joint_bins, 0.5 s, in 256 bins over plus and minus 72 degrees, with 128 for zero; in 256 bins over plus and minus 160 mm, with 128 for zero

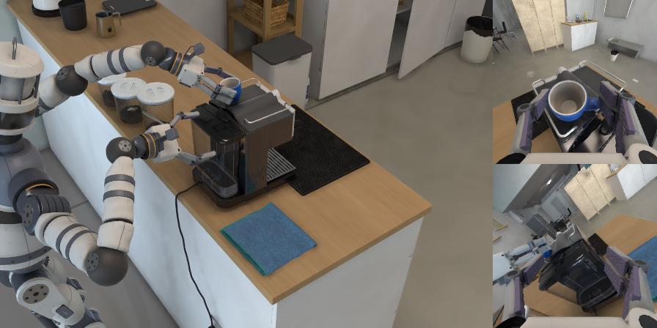R joints 157 82 74 133 65 67 98, 413 -306 304, 97 3 -22, -13 -76 -64, 100. L joints 131 -17 82 27 108 47 13, 582 -182 325, 72 -54 -44, -60 -80 -1, 82. Torso joints 440. Camera -193 -1360 1223, 44 63 -64, 82 -57 1

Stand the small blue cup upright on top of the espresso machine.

128 128 128 128 128 128 128 213 127 127 128 126 128 129 127 161 128
